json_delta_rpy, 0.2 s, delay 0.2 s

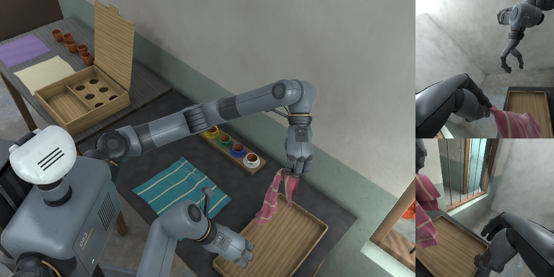R 505 41 1060, 13 36 -92, 93 -36 -1, 41, tips 17 18 124, 26 76 125, 6 76 125, -15 76 121. L 624 239 1168, 3 -15 -99, -19 97 -15, 0, tips 12 -38 124, 23 -46 124, 6 -51 126, -13 -48 121. Base. Camera 511 -397 1945, -13 67 -73, 98 20 0

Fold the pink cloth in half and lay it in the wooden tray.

{}
